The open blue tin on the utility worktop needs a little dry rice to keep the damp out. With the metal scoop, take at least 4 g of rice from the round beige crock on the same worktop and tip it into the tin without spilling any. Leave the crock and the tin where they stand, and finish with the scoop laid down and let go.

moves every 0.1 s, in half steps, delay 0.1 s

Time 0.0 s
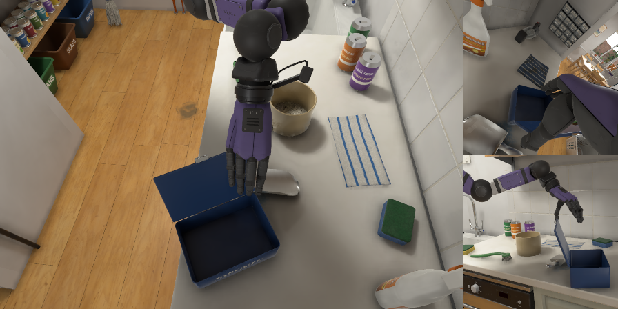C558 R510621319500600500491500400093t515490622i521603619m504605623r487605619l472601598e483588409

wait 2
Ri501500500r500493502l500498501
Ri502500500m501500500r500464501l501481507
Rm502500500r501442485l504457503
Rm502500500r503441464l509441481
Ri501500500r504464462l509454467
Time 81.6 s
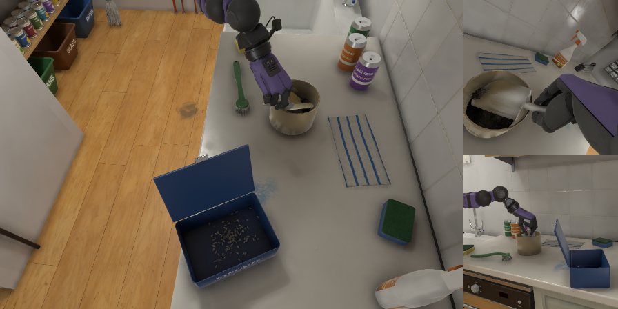C558 R527643380507600501558497419010t515533622i523558622m506558622r492529564l483531557e467600473

R490486489513500483500
R486500490516502478500
R481504494517504475500
R474506498517508474500
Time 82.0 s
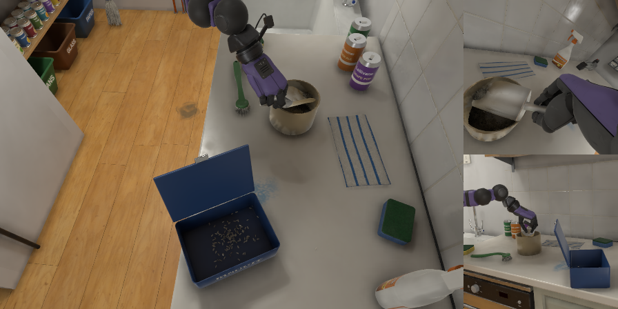C558 R525641378519598509557497418010t514533622i523558622m506558622r492529564l483531557e463595467

R468506500516512472500
R461510504515514470500
R459510505513516468500
R462508506511516469500
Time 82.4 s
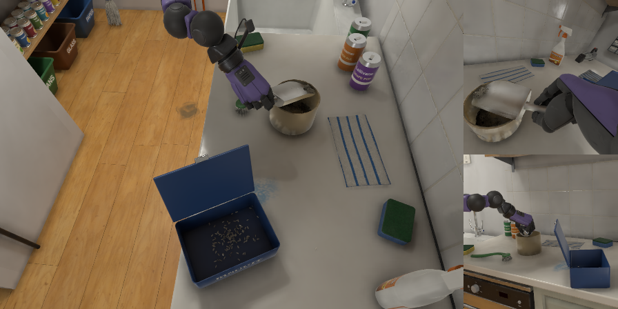C558 R519642379539591517549495413010t515533622i523558622m506558622r492529564l483531557e455595465

R465510507511516469500
R466510505510516467500
R468512506510516465500
R471510507510516465500
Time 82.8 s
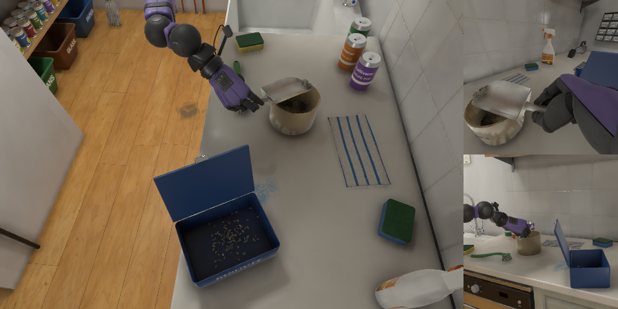C558 R512644380560578517537491408010t515533622i523558622m506558622r492529564l483531557e448600469

R476510510510516465500
R480510511509516463500
R486510515510514465500
R492510515510514467500
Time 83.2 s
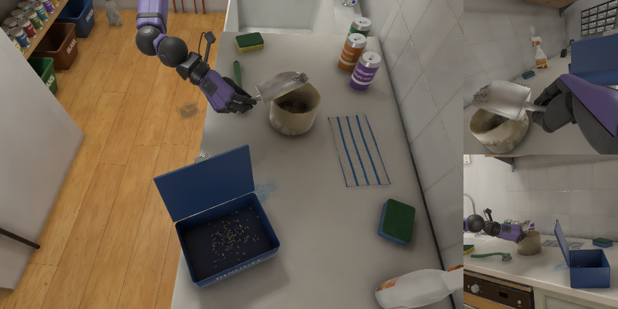C558 R508645382580559514524490403010t515533622i523558622m506558622r492529564l483531557e443605474

R496506514509512470500
R500506513507510477500
R501502508505508482500
hold
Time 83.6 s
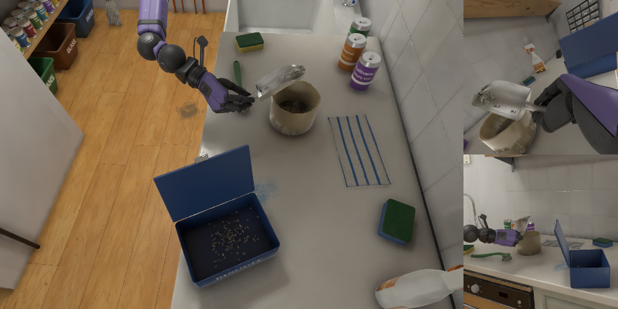C558 R508646385590542510514492401010t515533622i523558622m506558622r492529564l483531557e441608479

hold
hold
R500500500
hold
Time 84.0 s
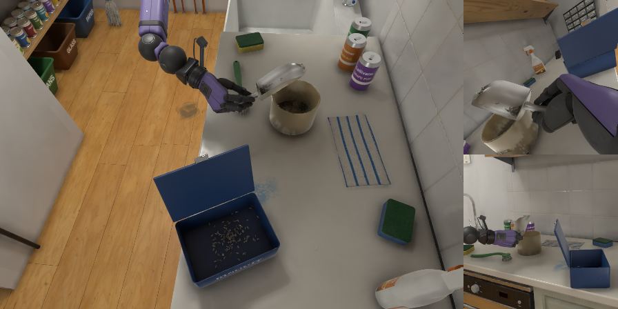C558 R508646385592539509513492401010t515533622i523558622m506558622r492529564l483531557e441609480

R502502499
hold
hold
R500498500
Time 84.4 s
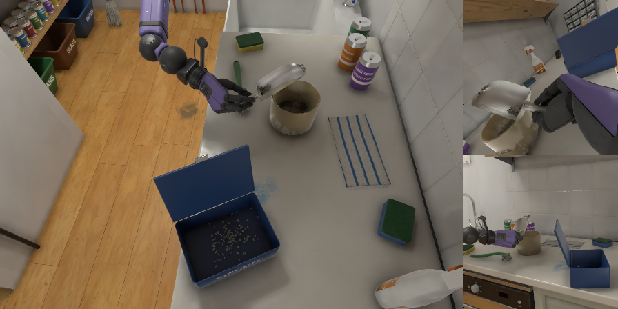C558 R508646385591539509513492401010t515533622i523558622m506558622r492529564l483531557e441609479

hold
hold
hold
hold
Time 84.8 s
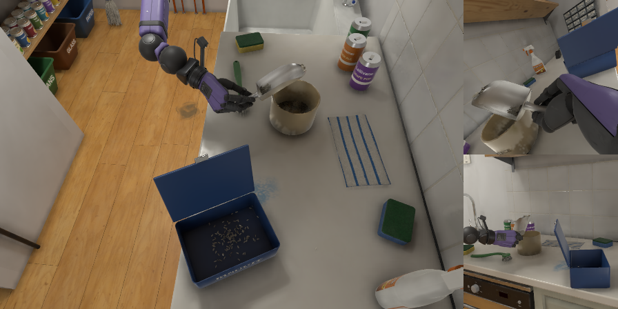C558 R508646385591539509513492401010t515533622i523558622m506558622r492529564l483531557e441609480

hold
R495492497498500507500
R489484493498500513500
R486476488496500520500
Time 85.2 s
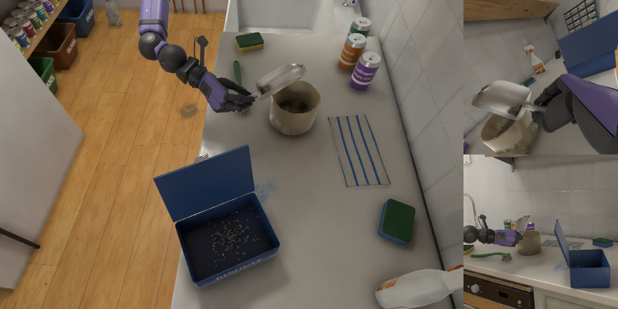C558 R508645385590542509513492401010t515533622i523558622m506558622r492529564l483531557e441609480

R482470485494500525500
R480458483492500528500
R478448484492500526500
R472430486491498518500
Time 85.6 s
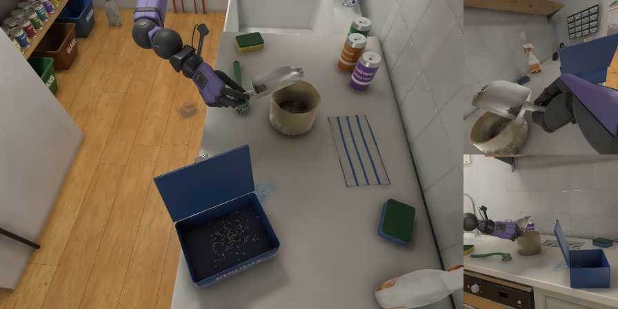C558 R504639382581558506515490402010t515533622i523558622m506558622r492529564l483531557e441610481

R465414488490496508500
R459404490490494501500
R461404492491494499500
R466412492493496498500
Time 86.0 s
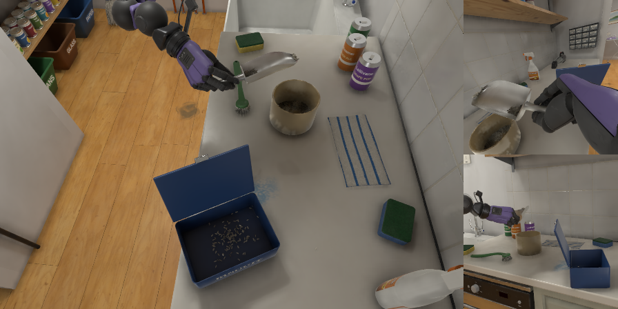C558 R496621380577563504518484403010t515533622i523558622m506558622r492529564l483531557e438607477

R470422493493496498500
R477438495494496500500
R482456497
R491476499
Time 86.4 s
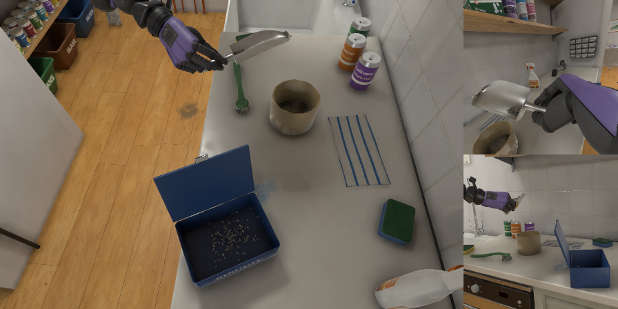C558 R490606378577564503520479404010t515533622i523558622m506558622r492529564l483531557e434603472

hold
R502498499499500498500
hold
R500500500
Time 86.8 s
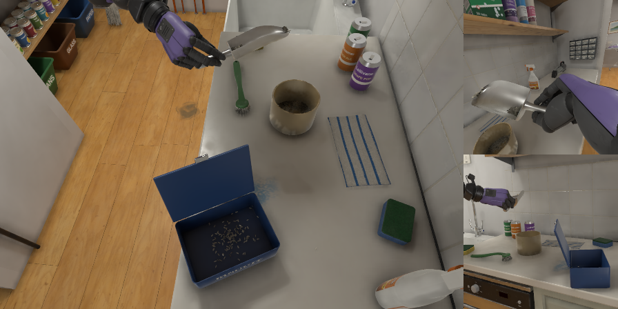C558 R490604378577563503520479404010t515533622i523558622m506558622r492529564l483531557e433602471

hold
B501500500
B505500500
B514500500
